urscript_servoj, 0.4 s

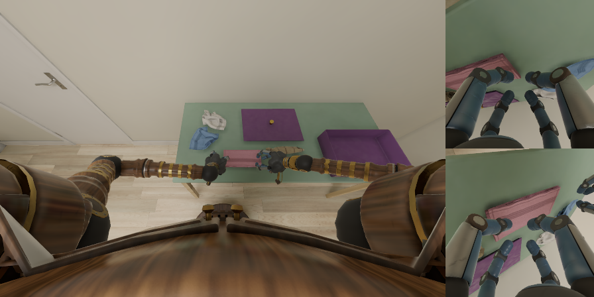R joints 80 76 -144 117 29 -15 34, 469 -246 911, 37 52 -77, 64 46 62, 46, tips 0 -33 179, 33 0 179, 0 32 179, -32 0 179. L joints 50 49 -135 119 -4 -77 31, 480 24 894, 57 -12 -82, -29 90 -33, 37, tips 0 28 179, 29 0 179, 0 -29 179, -28 0 179. Torso joints 561. Base. Head 0 62. Camera 100 -2 1786, 47 0 -88, 0 -100 0
servoj([1.3876, 1.3207, -2.5165, 2.0488, 0.5109, -0.2655, 0.5878]) # right
rq_move(196) # right
set_thumb([0.000, -0.033, 0.179]) # right
set_index([0.033, 0.000, 0.179]) # right
set_middle([0.000, 0.032, 0.179]) # right
set_ring([-0.032, 0.000, 0.179]) # right
servoj([0.8719, 0.8483, -2.3609, 2.0752, -0.0632, -1.3408, 0.5495]) # left
rq_move(207) # left
set_thumb([0.000, 0.028, 0.179]) # left
set_index([0.029, 0.000, 0.179]) # left
set_middle([0.000, -0.029, 0.179]) # left
set_ring([-0.028, 0.000, 0.179]) # left
set_torso([0.561])
set_base([0.000, 0.000, 0.0000])
set_head([-0.0004, 1.0832])

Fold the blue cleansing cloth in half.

servoj([1.2577, 1.4098, -2.5605, 1.9839, 0.6321, -0.0323, 0.6273]) # right
rq_move(192) # right
set_index([0.034, 0.000, 0.179]) # right
set_middle([0.000, 0.034, 0.179]) # right
set_ring([-0.034, 0.000, 0.179]) # right
servoj([0.8074, 0.9107, -2.3671, 2.0728, -0.0696, -1.3693, 0.4528]) # left
rq_move(205) # left
set_index([0.028, 0.000, 0.179]) # left
set_middle([0.000, -0.028, 0.178]) # left
set_base([0.000, 0.000, 0.0001])
set_head([0.0016, 1.0833])
